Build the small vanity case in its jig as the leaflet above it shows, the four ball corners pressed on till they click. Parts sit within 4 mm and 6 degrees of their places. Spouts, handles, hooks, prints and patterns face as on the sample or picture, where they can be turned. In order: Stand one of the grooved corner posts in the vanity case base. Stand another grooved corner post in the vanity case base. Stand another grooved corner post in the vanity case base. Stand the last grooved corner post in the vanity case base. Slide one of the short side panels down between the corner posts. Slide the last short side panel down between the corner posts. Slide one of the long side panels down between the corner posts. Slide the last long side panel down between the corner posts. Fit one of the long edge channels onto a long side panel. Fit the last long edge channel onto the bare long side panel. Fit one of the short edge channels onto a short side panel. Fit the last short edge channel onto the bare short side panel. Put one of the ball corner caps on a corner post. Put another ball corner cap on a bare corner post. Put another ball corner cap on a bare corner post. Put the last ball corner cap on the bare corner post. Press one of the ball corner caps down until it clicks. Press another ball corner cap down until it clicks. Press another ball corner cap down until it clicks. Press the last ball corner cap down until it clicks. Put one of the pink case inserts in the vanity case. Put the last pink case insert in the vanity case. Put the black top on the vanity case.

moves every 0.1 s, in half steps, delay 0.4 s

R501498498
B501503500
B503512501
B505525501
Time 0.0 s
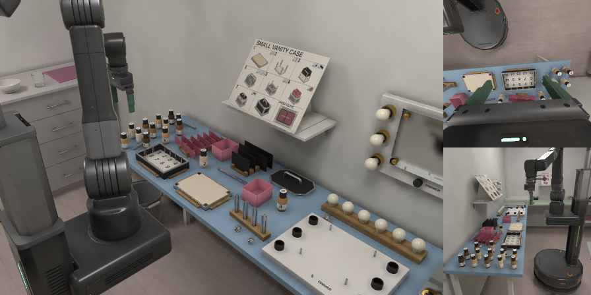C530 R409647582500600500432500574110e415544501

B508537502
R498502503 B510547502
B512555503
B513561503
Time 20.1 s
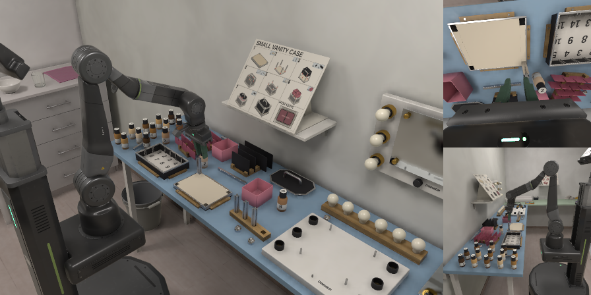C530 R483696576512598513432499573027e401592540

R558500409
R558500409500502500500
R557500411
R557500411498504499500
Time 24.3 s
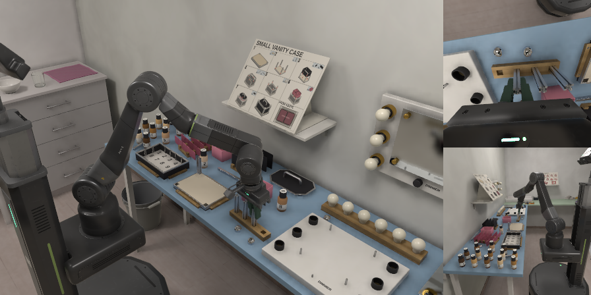C530 R529710504513599511437499577014e445608524

R495426507
R487416522
R475418546
R464440573500498500500
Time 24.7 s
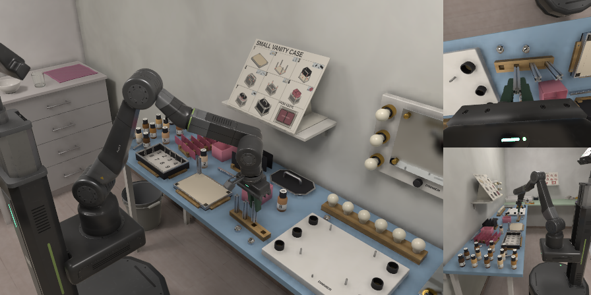C530 R529701504513598511437499577014e441605525

R457470590500496500500
R453488599500494500500
R452496601
R450500599502496501500
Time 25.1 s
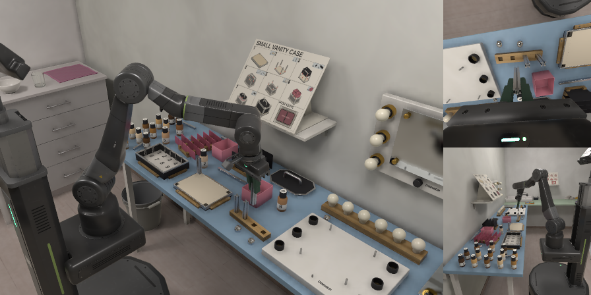C530 R527685509513599511437500577014e433601527

R451506598502496501500
R457530590
R463556574500498500500
R477578547
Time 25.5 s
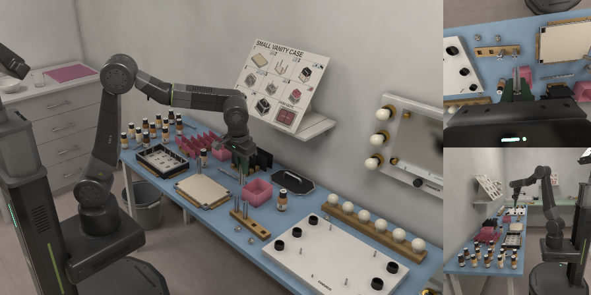C530 R518681529513599511434500575014e422597534

R487584522
R495570507
R497546500
R497522500
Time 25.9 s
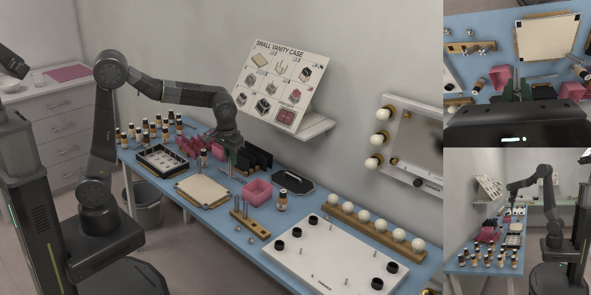C530 R509687548512599511433500574014e416595538

hold
hold
hold
R500508500501498498500
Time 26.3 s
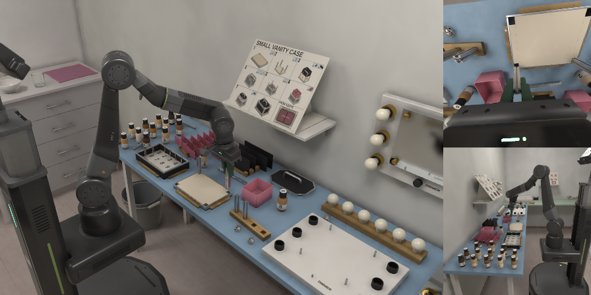C530 R508702551512599512433499574014e421597540

R502520501
R502522501
R500518500
R498516499
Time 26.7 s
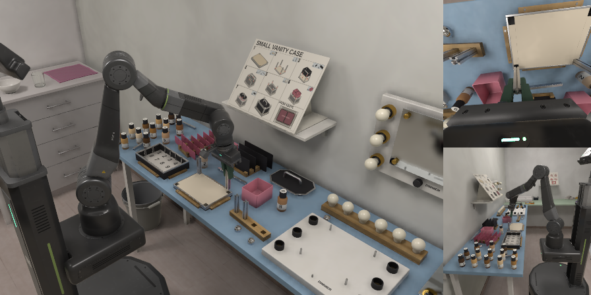C530 R508703551512599512433499574014e421597540

R498514499
R498512499
hold
hold
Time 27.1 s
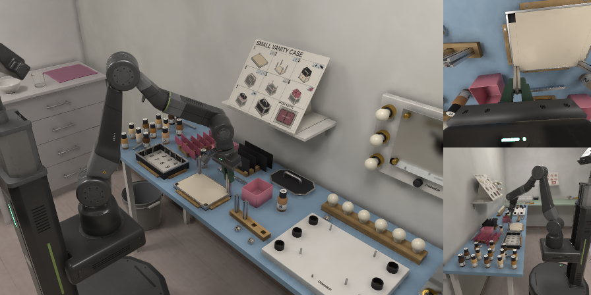C530 R508708551512598512432499573014e424598541

R499518502
R499526502
R499530502
R499532502
R500530500
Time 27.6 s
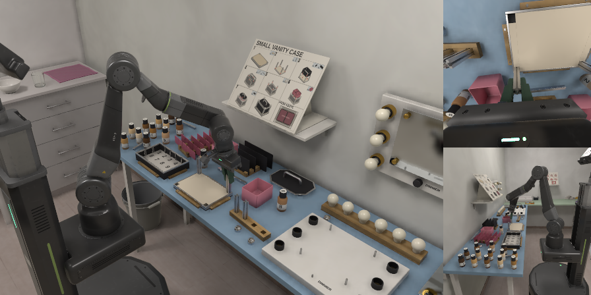C530 R508708551513598513432499573014e424598541

hold
hold
hold
R499510502499500502513
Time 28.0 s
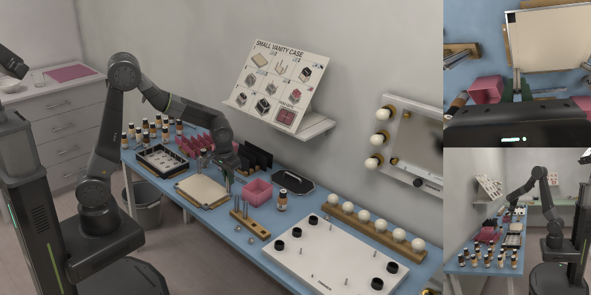C530 R508710551513598513432500573014e426598541

R497500500
R497498500
hold
hold
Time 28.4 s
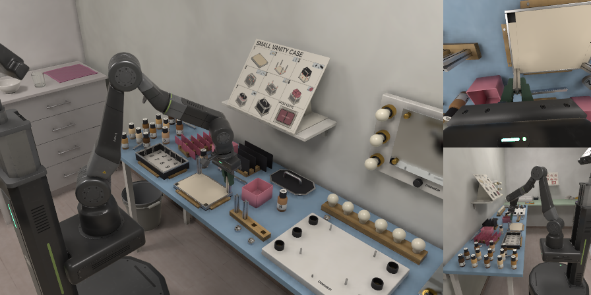C530 R508710551513598513432499573014e426598541

hold
hold
R500482500
R500462500
R498448499
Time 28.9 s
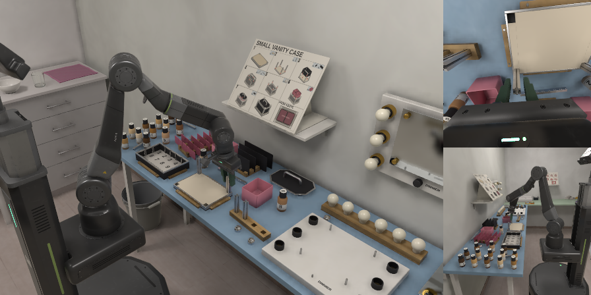C530 R508710551512598512432499573027e426598541

R499442494
R509446472
R518456447
R527472423500502500500
R532486412500506500500
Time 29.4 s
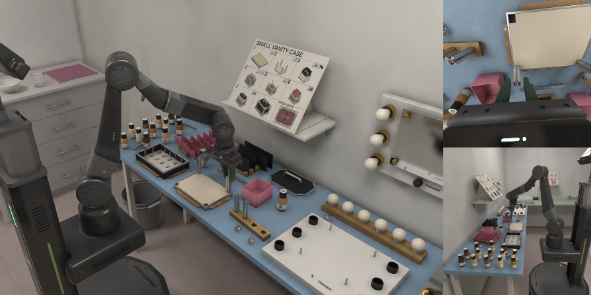C530 R508704551512598512432499573027e422597540

R534496406500506500500
R532500408498506499500
R531502414
R528502425498504499500
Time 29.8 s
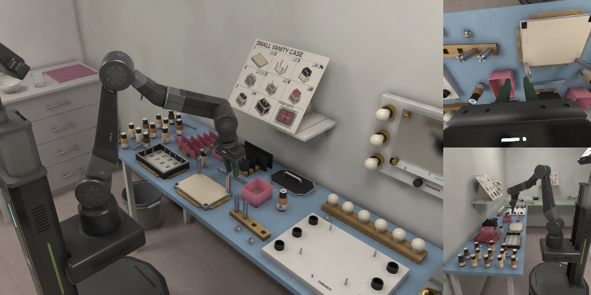C530 R512694541512598512432499574027e421596537

R520506443
R510508465
R503506485
R501500496
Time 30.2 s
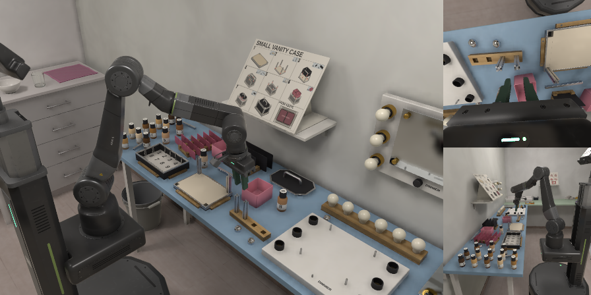C530 R518694524513598512435499576027e428599531

hold
hold
R496514502
R498528503
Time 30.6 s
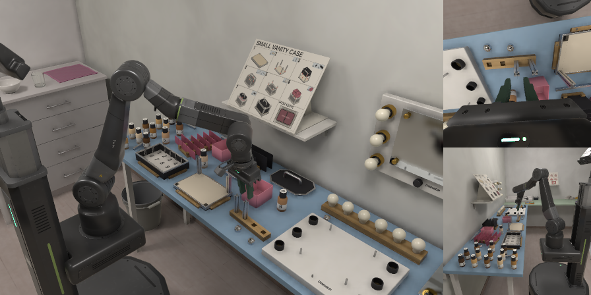C530 R522696513513598511436500577027e432601528

R499536502
R499536502
R497536500
R497536500
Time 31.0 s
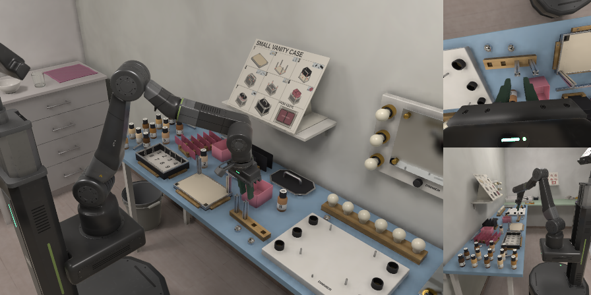C530 R522697513513598511436500577027e433601528

R497532500
R497526500
R497514500
hold
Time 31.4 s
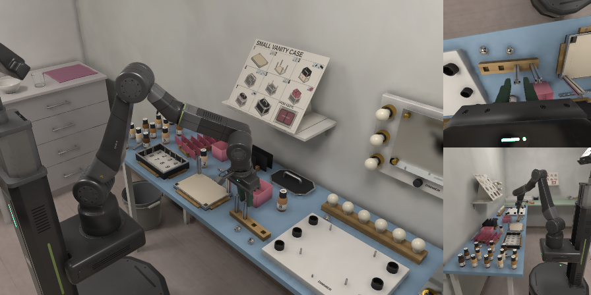C530 R522705513513598511436500577027e436602528

R500498500
hold
R499498502500500500473
R497498500
